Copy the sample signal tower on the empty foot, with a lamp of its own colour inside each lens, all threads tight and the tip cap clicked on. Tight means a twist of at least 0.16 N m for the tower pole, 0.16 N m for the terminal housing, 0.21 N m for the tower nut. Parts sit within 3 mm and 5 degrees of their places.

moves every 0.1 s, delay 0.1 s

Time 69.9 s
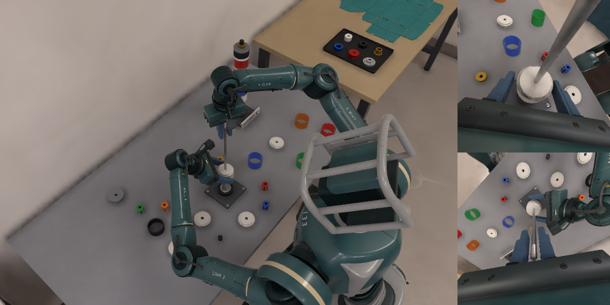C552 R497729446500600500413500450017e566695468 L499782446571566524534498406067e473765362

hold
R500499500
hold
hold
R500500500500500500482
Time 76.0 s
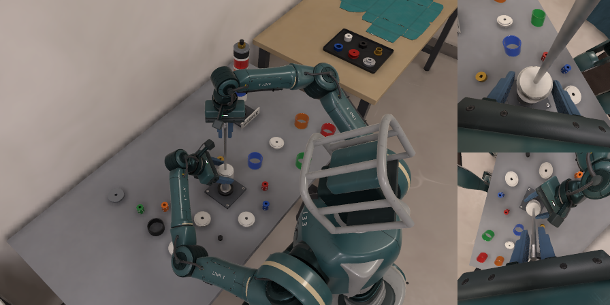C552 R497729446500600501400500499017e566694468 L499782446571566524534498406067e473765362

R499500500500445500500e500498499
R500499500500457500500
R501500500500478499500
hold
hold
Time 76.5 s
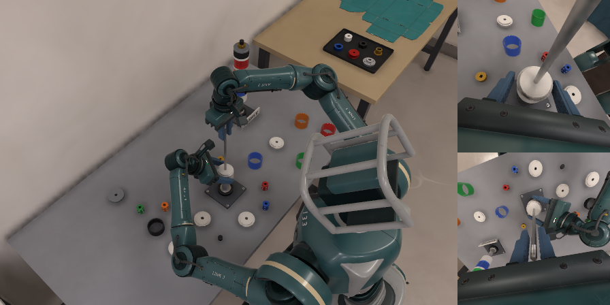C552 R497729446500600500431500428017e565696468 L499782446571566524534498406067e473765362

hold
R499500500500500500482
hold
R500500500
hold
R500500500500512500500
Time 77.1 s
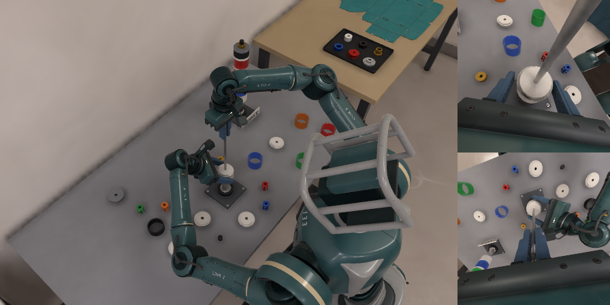C552 R496729446500600500431500427008e565696468 L499782446571566524534498406067e473765362

R500500500500534500500
R501500500500550500500e505490497
R501500500500555500500
R501500500500555500500
R500500499500555500500
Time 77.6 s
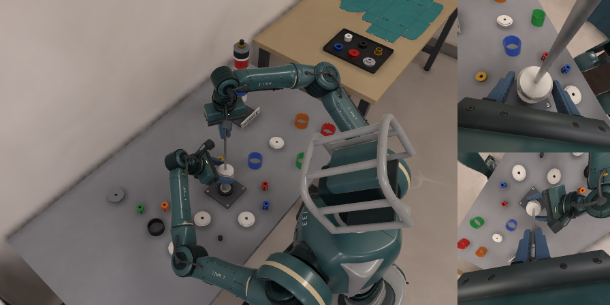C552 R497729446500600500402500481007e567693467 L499782446571566524534498406067e473765362

R500501499500556500500e504489494
R500500499500556500500
R500501499500555500500
R500501500500555500500
R500501499500556500500e503489492
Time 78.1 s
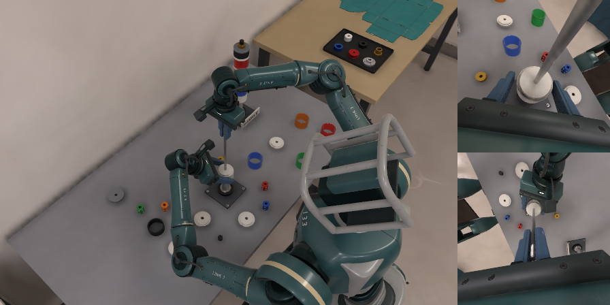C552 R497729446500600500431500573007e569688465 L499782446571566524534498406067e473765362

R499501499500556500500
R499501500500555500500
R499501500500555500500
R499501500500555499500e502488488
R499501500500556499500
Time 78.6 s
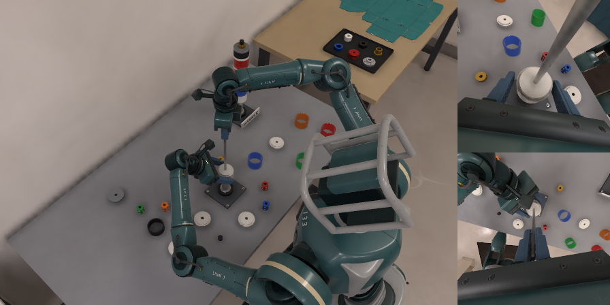C552 R497729446499600500525500597007e570682461 L499782446571566524534498406067e473765362

R499501500500556500500
R499501500500555500500
R499501500500555500500
R499501500500556500500e501489485
R499501500500556500500e500492490
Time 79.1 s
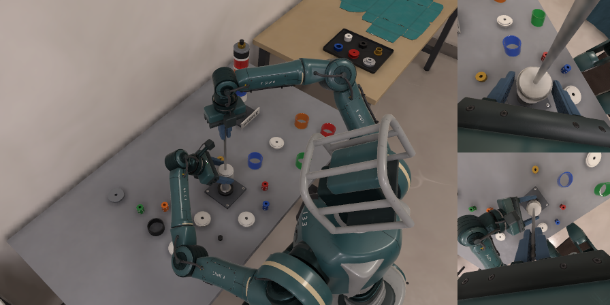C552 R497729446499600500595501531007e572677455 L499782446571566524534498406067e473765362

R499501501500555500500e499498497
R499501501500555500500e499500499
R500501501500556500500
R500501501500544500510
R500500500500522500500
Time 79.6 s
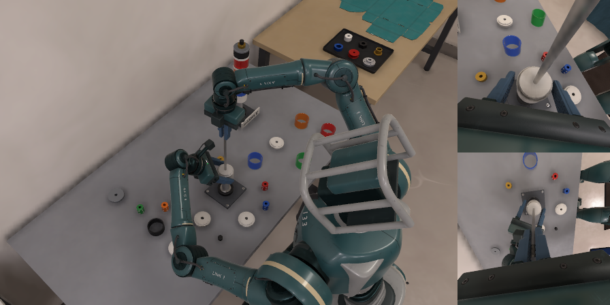C552 R496729446500600501583501444007e572674451 L499782446571566524534498406067e473765362

hold
R500500500
R500500500500487500500
R500500500500466500500
R500500500500450500500
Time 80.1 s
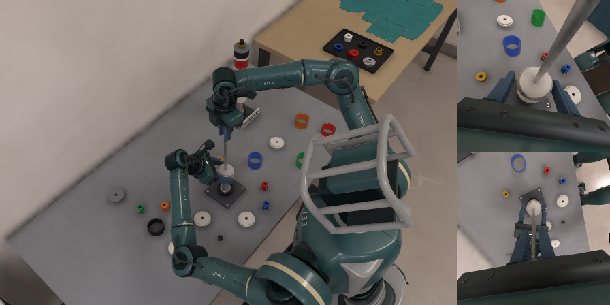C552 R496730446500600500567501426017e572673450 L499782446571566524534498406067e473765362

R500500500500445500500
R500500500500445500500
R501500500500444500500
R501500500500444500500e499509510
R500500500500444500500
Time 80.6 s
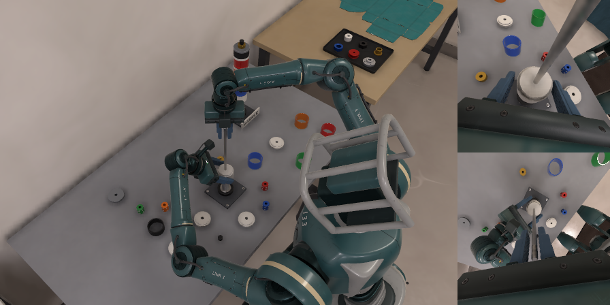C552 R497730446500600500599500513017e571679458 L499782446571566524534498406067e473765362

R500500500500444500500
R500500500500445500500
R501500500500445500500
R500500500500444500500e498509507
R500501501500444500500
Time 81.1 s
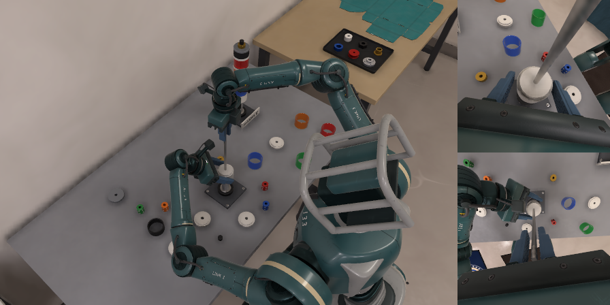C552 R497730446500600500551500586017e569685463 L499782446571566524534498406067e473765362

R500500500500445500500
R500500500500444500500
R500500501500444500500
R500500501500445500500e497508505
R500500500500445500500
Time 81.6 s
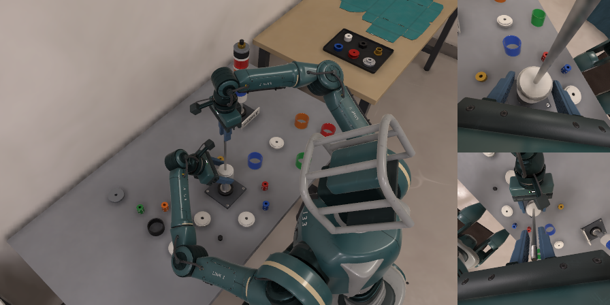C552 R497730446499600501453499588017e568691466 L499782446571566524534498406067e473765362

R500500500500444500500
R499501501500444500500
R499500500500445500500
R500500499500445500500e497505501
R500500500500444499500e500497498
